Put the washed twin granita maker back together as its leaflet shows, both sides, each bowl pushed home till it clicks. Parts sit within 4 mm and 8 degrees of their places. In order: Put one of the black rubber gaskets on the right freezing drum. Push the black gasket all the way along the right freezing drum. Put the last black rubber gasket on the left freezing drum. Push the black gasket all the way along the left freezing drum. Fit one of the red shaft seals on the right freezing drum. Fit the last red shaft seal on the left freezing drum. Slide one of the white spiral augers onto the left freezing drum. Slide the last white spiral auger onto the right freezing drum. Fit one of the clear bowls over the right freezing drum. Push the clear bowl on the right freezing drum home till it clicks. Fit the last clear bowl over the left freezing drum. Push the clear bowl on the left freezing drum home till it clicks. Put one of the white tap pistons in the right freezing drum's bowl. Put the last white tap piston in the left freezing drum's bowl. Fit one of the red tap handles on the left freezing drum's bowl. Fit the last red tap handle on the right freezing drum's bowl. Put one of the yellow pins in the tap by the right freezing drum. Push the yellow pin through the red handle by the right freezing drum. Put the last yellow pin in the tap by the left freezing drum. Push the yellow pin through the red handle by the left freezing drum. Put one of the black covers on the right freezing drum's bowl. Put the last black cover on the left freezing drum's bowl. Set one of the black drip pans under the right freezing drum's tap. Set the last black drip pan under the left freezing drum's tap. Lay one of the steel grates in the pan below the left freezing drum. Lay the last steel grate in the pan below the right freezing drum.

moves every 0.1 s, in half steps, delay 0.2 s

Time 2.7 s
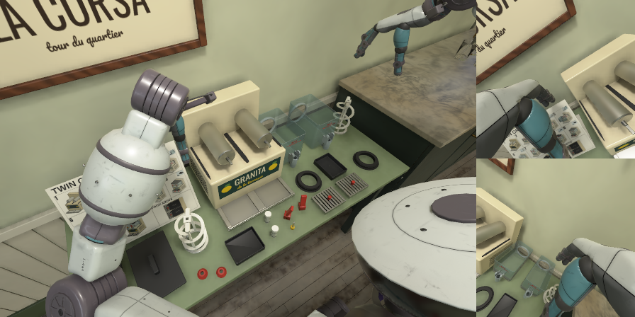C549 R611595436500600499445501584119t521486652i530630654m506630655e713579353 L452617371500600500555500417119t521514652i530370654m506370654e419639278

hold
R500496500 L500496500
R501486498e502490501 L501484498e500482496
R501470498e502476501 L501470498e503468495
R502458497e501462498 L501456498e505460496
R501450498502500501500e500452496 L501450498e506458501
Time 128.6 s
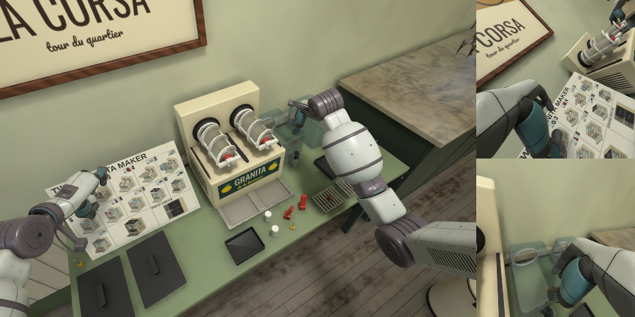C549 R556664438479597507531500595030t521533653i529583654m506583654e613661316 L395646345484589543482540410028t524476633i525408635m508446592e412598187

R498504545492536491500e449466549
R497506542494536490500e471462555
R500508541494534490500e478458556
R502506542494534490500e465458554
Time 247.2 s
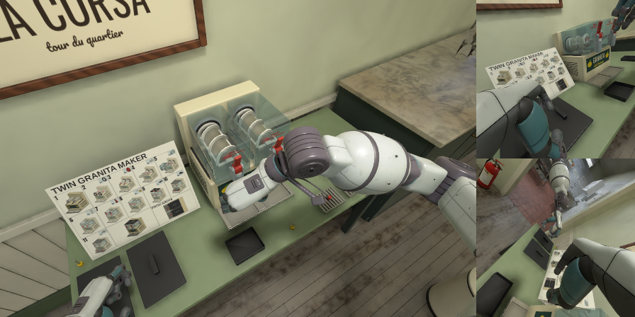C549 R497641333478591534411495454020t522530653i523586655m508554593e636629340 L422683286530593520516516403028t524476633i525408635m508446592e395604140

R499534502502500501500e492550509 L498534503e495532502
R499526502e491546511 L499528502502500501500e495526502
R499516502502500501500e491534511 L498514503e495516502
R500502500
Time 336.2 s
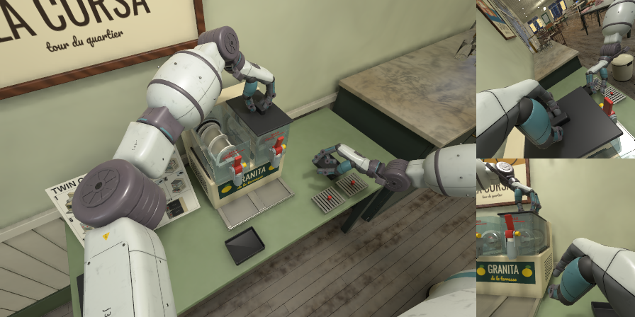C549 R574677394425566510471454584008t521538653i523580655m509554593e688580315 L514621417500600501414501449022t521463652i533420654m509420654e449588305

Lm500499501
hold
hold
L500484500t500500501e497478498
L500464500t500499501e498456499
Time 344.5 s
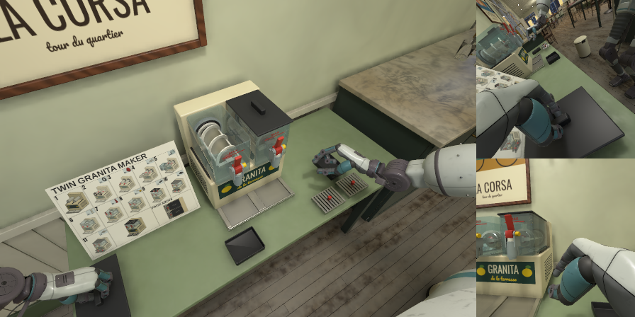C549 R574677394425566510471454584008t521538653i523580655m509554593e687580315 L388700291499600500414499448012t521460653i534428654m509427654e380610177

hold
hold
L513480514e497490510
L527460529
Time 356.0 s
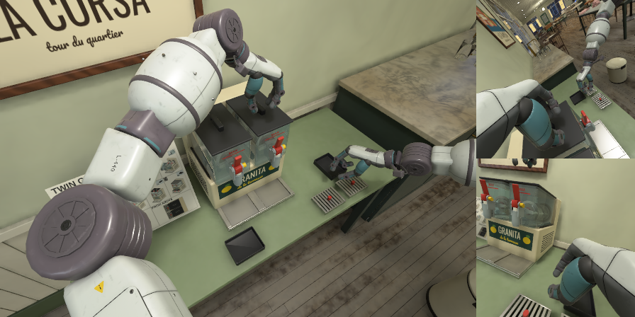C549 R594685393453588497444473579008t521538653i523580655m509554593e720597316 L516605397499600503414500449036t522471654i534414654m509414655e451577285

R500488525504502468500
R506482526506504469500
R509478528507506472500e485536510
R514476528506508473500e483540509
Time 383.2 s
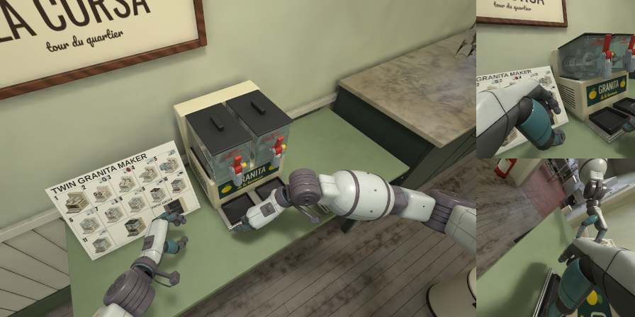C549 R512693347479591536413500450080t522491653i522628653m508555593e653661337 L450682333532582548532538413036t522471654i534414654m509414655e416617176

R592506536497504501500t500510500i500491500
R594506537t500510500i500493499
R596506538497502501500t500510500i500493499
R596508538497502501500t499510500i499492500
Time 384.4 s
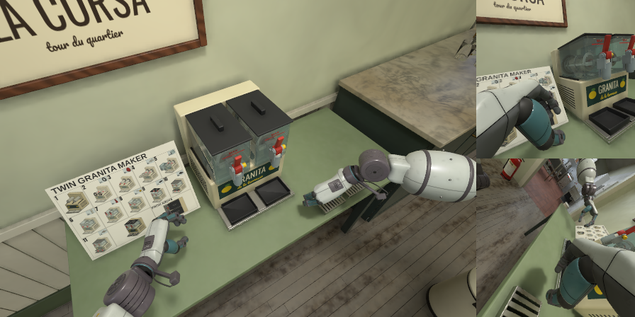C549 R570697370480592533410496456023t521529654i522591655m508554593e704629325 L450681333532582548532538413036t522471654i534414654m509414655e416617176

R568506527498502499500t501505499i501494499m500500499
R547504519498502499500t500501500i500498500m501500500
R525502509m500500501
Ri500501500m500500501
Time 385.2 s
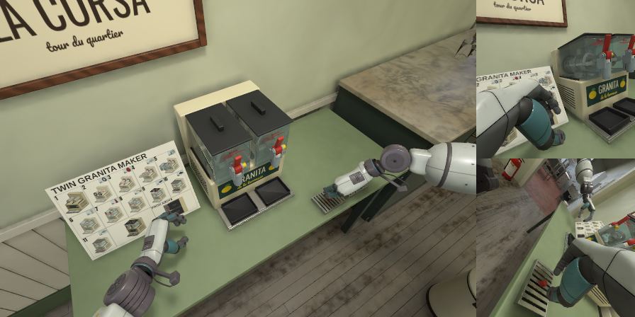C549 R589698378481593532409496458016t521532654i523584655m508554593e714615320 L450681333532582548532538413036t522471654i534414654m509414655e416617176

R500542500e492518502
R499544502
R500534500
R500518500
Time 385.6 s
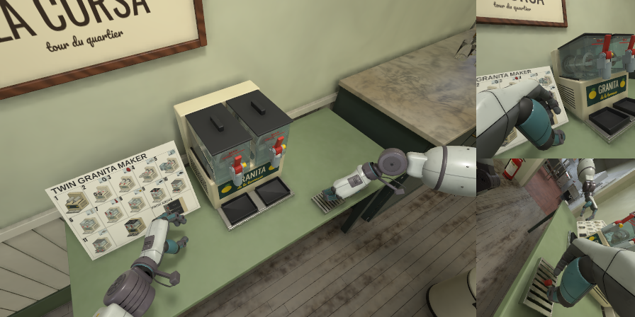C549 R588704377481593532409496458016t521532654i523583655m508554593e713617321 L450681333532582548532538413036t522471654i534414654m509414655e416617176

hold
Rt501504500i500497500
Rt501506500i500496500
Ri500496500
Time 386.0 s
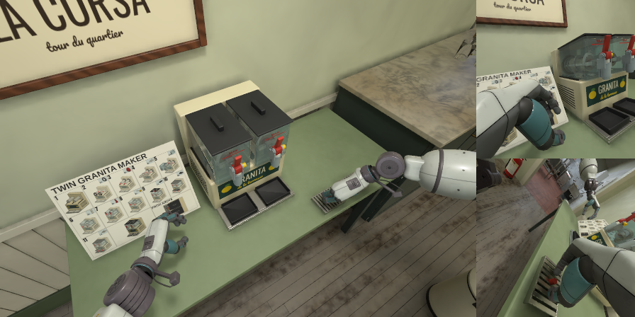C549 R588706378481593532409496458016t520533653i523583655m508554593e712619320 L450681332532582548532538413036t522471654i534414654m509414655e416617176

Rt502506500i500496500
Rt502506500i500495500
Rt502506500
Rt502506500i501495500
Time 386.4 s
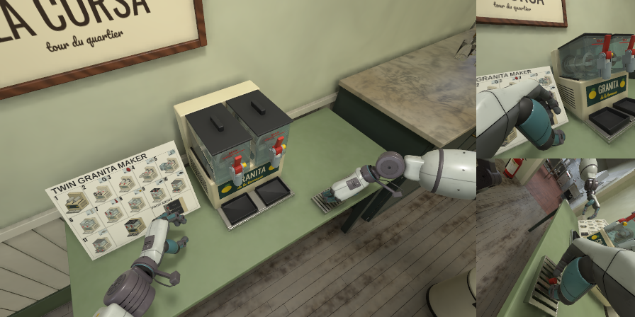C549 R588706378481593532409496458008t519538654i523579655m508554593e712619320 L450681333532582548532538413036t522471654i534414654m509414655e416617176

Rt502506500i501494500
Rt502502500i501494500
Ri501494500
Rt502506498i501495498
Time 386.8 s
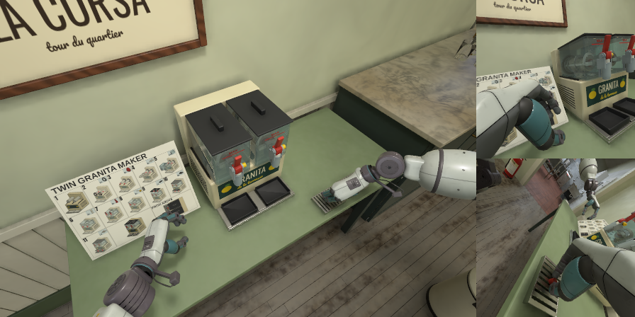C549 R588706378481593532409496458002t520542654i524574656m508554593e712619320 L450681333532582548532538413036t522471654i534414654m509414655e416617176

Rt502514496i502489496m500500497
Rt503521493i503483493m500499496
Rt503522493i503481493m500500496
Rm500500496
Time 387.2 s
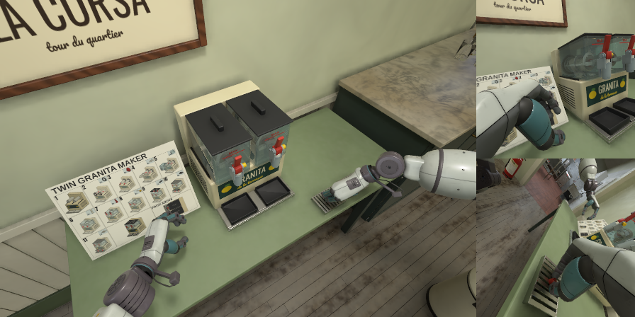C549 R588706378481593532409496458000t520543654i524572655m508554591e712619320 L450681333532582548532538413036t522471654i534414654m509414655e416617176

Rm500500496
R501498498m500500496
R501486498
R500472500t503518494i503484494m500500496
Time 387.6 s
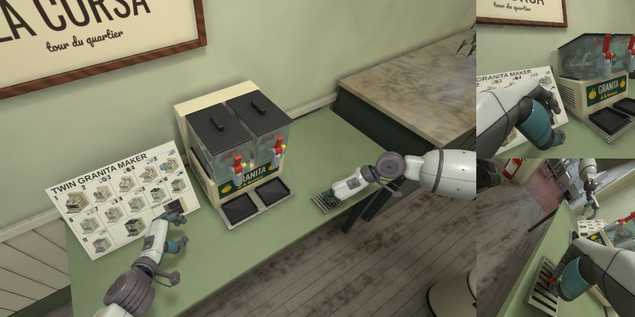C549 R588706378481593532409496458000t520544653i524572655m508554586e712619320 L450681333532582548532538413036t522471654i534414654m509414655e416617176

R500462500t502512497i502489497
R500460500t502510497i502491497m500500496
R500462500t502512497i502489497m500501497
R500472500t502514496i502486496
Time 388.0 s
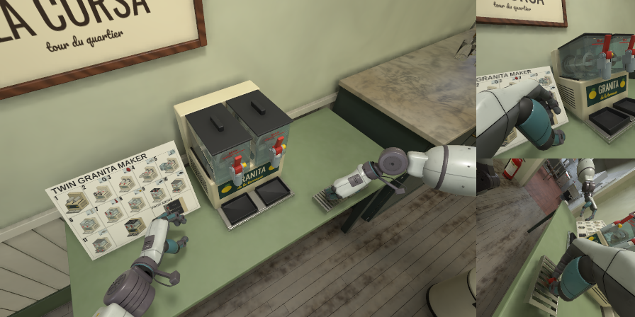C549 R588701377481593532409496458000t520544654i524572655m509554582e713616320 L450681333532582548532538413036t522471654i534414654m509414655e416617176

R500486500t502516495i502485495
Rt502518494i502483493m500501499
Rt503520494i503481493
Rt503521493i503481493
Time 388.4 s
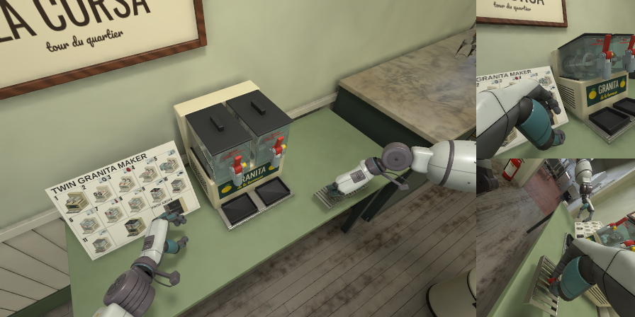C549 R588696378481593532409496458000t520544654i525572656m509555579e714613320 L450681333532582548532538413036t522471654i534414654m509414655e416617176

R488498498
R465496489
R437494481
R413492474
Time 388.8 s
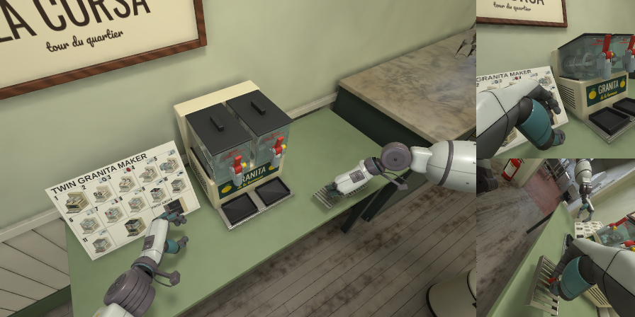C549 R587696377481593532409496458000t520545653i525572655m509556578e714614321 L450681333532582548532538413036t522471654i534414654m509414655e416617176

R400490469501502503500e449564529
R397490467e444564530
R397490467e435568530
R397490467500502500500e429568529
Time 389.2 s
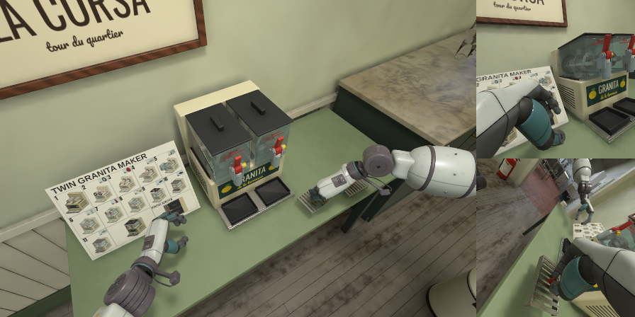C549 R568694371481593532409495458000t520545653i525572655m509556578e706626325 L450682333532582548532538413036t522471654i534414654m509414655e416617176

R397490467501502503500
R395490466501502503500t505520493
R395490466
R397490467
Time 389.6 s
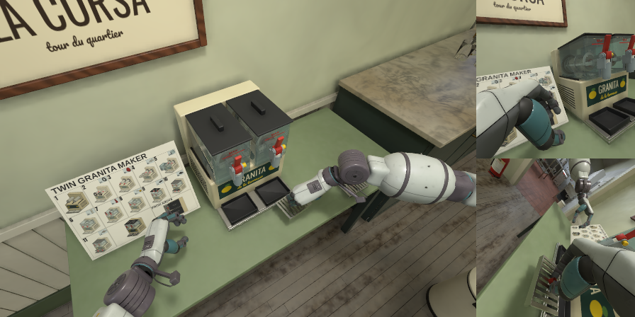C549 R549692365480593532409495459000t520545653i525572655m509556578e690640331 L450681333532582548532538413036t522471654i534414654m509414655e416617176

R396490469501502503500
R397490467
R397492474503502502500
R398494486506502501500
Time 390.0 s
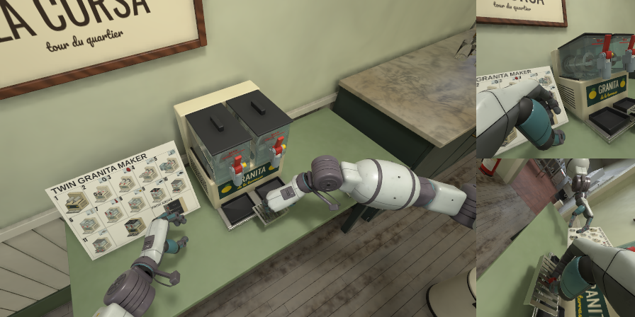C549 R524690357480592532408494461000t521545653i525572655m509556578e670653336 L450681333532582548532538413036t522471654i534414654m509414655e416617176

R411502507509500500500
R434510536515500502500
R455516551517500503500
R470516550515500502500
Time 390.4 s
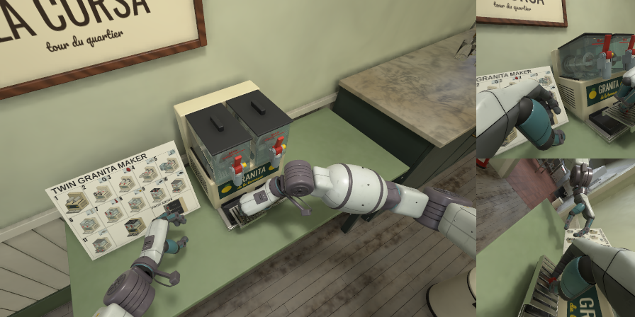C549 R503690357480591537408496461000t521545653i525572655m509556578e649661339 L450682333532582548532538413036t522471654i534414654m509414655e416617176

R482510536511500501500
R494504515506500501500
hold
hold
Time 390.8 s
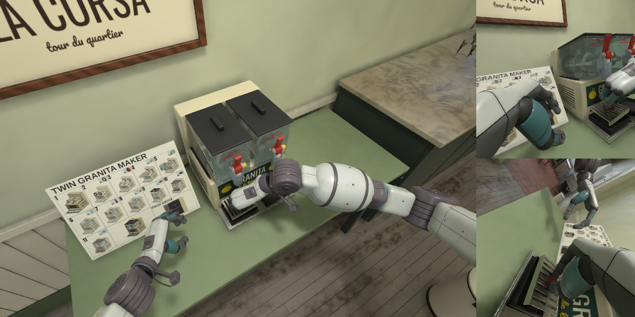C549 R497692366480587545408499461000t521545653i525572655m509556578e641662340 L450681333532582548532538413036t522471654i534414654m509414655e416617176

R502500501
hold
R501502503
hold
hold
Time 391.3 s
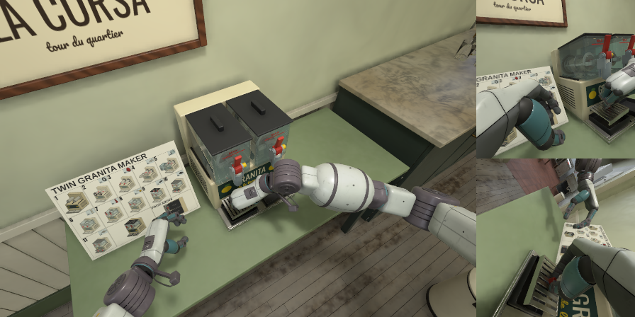C549 R497692366479586546408499461000t521545653i525572655m509556578e642662340 L450681333532582548532538413036t522471654i534414654m509414655e416617176

hold
R499506502502502501500
R498512503
R499514502502502501500
R500512500
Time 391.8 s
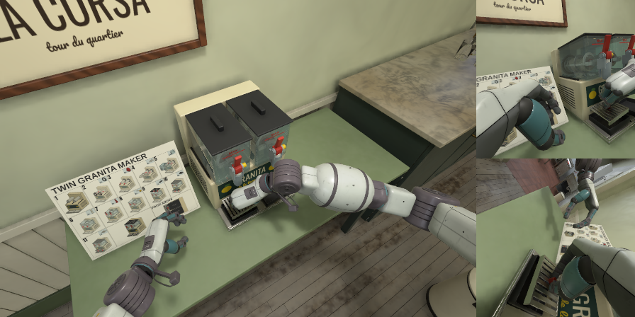C549 R497693366479586546408499461000t521545653i525572655m509556578e642662340 L450681333532582548532538413036t522471654i534414654m509414655e416617176

R499508497
R496504495
R497502496498500503500
R501504498497500505500
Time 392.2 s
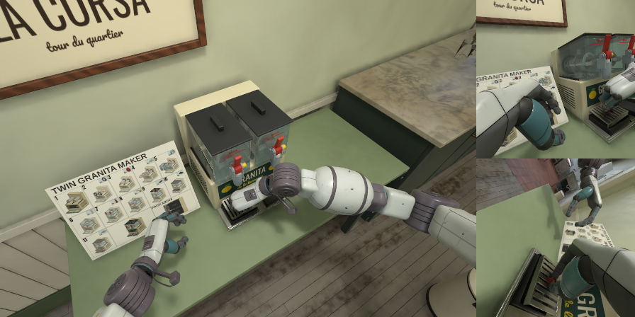C549 R497695367479586547407499462000t521545653i525572655m509556578e642664339 L450681333532582548532538413036t522471654i534414654m509414655e416617176

R504504500496500507500
R507504499495500509500
R507504499495500504500
R504502497496500500500
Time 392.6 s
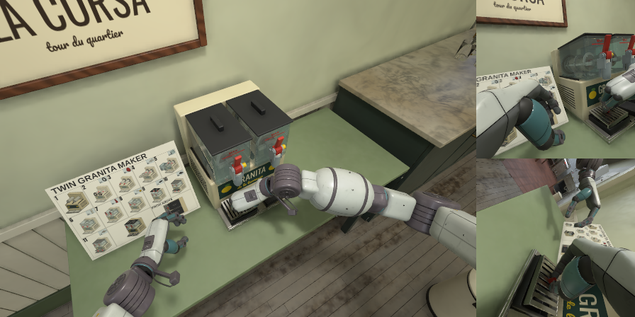C549 R497696366477586546408495462000t521545653i525572655m509556578e643665338 L450681333532582548532538413036t522471654i534414654m509414655e416617176

R499502502491500495500
R497504505488500493500
R496506507488500493500
R498508503490500494500
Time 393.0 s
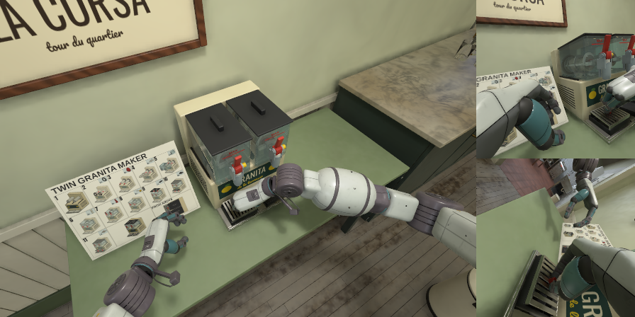C549 R498697365476587543408492463000t521545653i525572655m509556578e644664338 L450681333532582548532538413036t522471654i534414654m509414655e416617176

R498510503493500496500
R498512503
R501516503
R501516503
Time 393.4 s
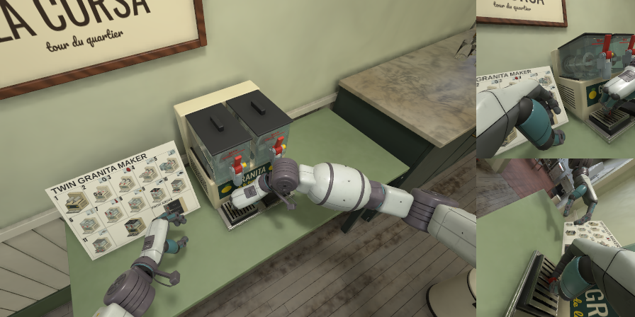C549 R497699366480592535407494463000t521545653i525572655m509556578e641663339 L450681333532582548532538413036t522471654i534414654m509414655e416617176

R499510502
hold
R500502500
hold
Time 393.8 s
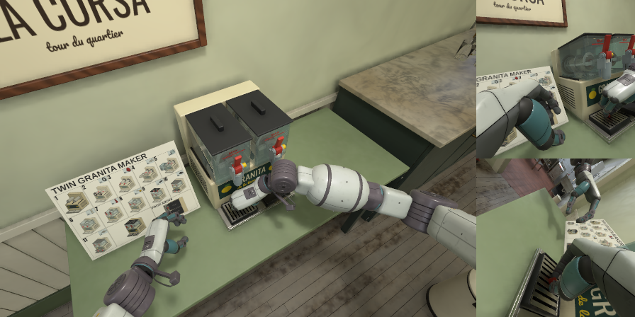C549 R497702367480592534407494463000t521545653i525572655m509556578e641664339 L450681333532582548532538413036t522471654i534414654m509414655e416617176

Rt504515496i502485495
Rt501505499i500495499
Rt500499500i500501500
hold
Rt500499500
Ri500501500
Rt501497500i500503500
Rt501493499i499507499m500498503
Rt502488499i498511499m500499504
Rt502488499i498507499m500500507
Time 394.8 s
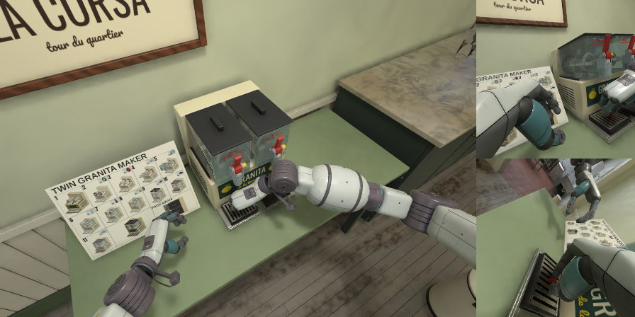C549 R497702367480592535407494463004t520542653i525576655m509556579e641664339 L450681333532582548532538413036t522471654i534414654m509414655e416617176

Rt502491500i499502500m500500508
Rm500501506
Rm500500503
Ri500499500m500500503
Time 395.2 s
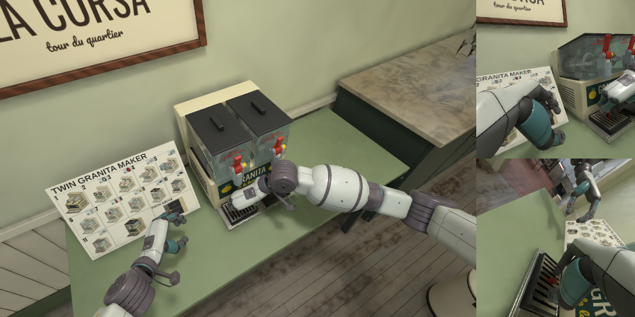C549 R497702367480592535407494463018t521531652i523584654m509555586e641664339 L450681333532582548532538413036t522471654i534414654m509414655e416617176

Rt502499501i500499500
Rt502500501m500500503
Rt502501501
Rm500500502
Rt502501501
Rt502502501
hold
Rt501502500
Rt501502500
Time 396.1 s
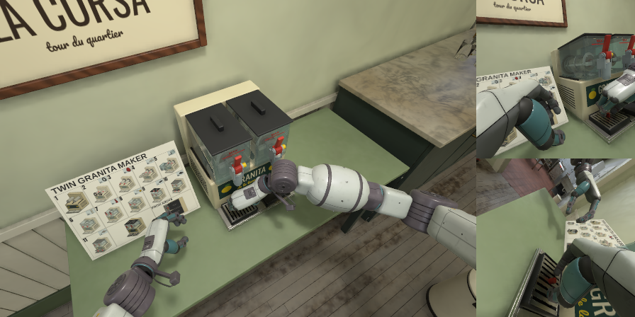C549 R497702367480592535407494463017t521532654i523583655m509555593e641664339 L450681333532582548532538413036t522471654i534414654m509414655e416617176

Rt501503500
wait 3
R504482493t502502499
R509462484
R517454470t500500499
R527462456t499498500
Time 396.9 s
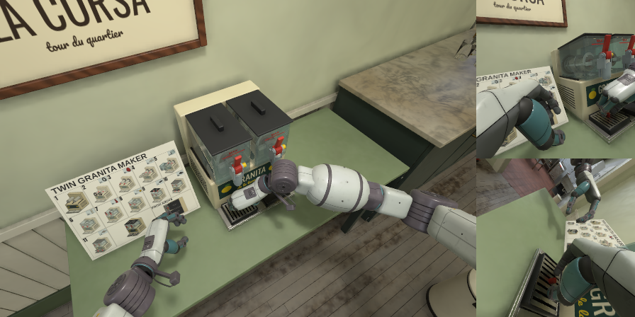C549 R497702367481592535407494463014t521534654i523583655m509555593e641664339 L450681333532582548532538413036t522471654i534414654m509414655e416617176

R547468446
R566474452t499498500i500501500
R583488483
R594500516498498499500
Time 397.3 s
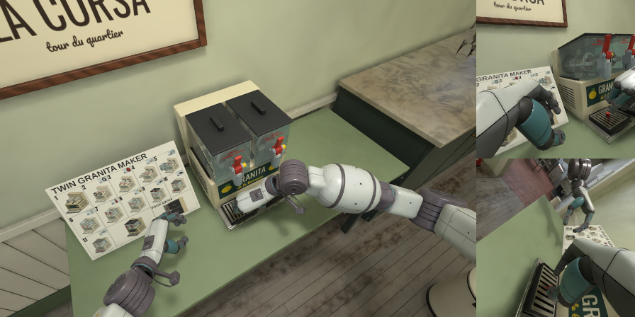C549 R504692358480592535407494463014t522534653i523583655m509555593e648662339 L450681333532582548532538413036t522471654i534414654m509414655e416617176

R599508535
R599510540e595446489
R599510540498498499500
R599508540
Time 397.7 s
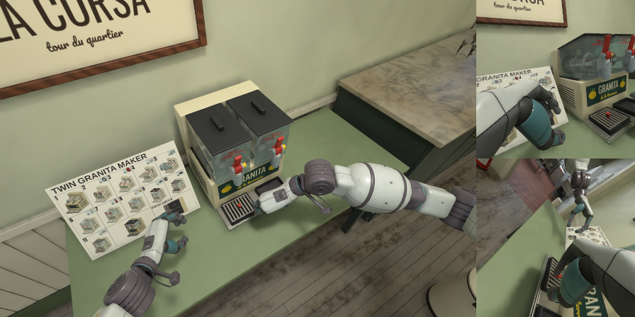C549 R520691358480592535407494463016t522533653i523584655m509555593e667655336 L450681333532582548532538413036t522471654i534414654m509414655e416617176

R598510539
R597508541
R598508539499498497500
R598508539
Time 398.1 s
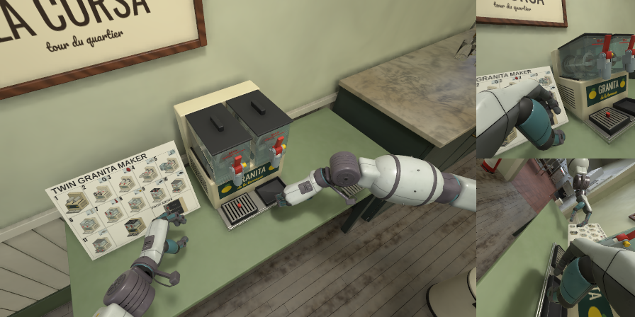C549 R544693367480592534408494462016t522533653i523584655m509555593e687643332 L450681333532582548532538413036t522471654i534414654m509414655e416617176

R598508539498498499500
R598508539
R598508539
R599510540499500497500
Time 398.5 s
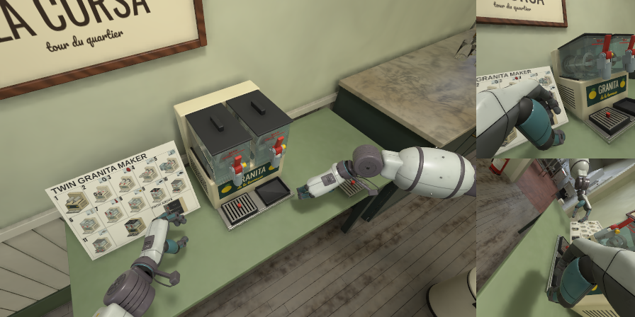C549 R565695375480592533408494461016t522533653i523584655m509555593e701630327 L450681333532582548532538413036t522471654i534414654m509414655e416617176

R599508540499498497500
R598508539
R596508538
R596508538499500497500
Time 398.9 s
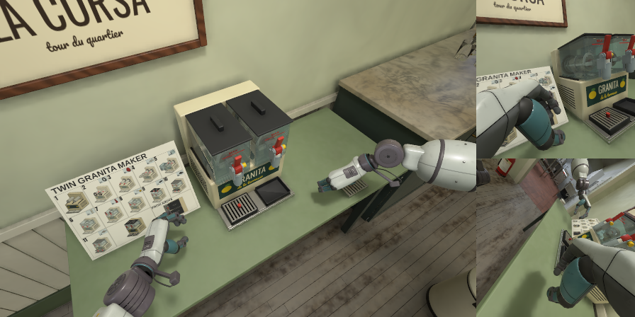C549 R586696384480592533409495460016t522533653i523584655m509555593e711618322 L450681333532582548532538413036t522471654i534414654m509414655e416617176

R594508537499498497500
R589508534
R570506526
R548504520
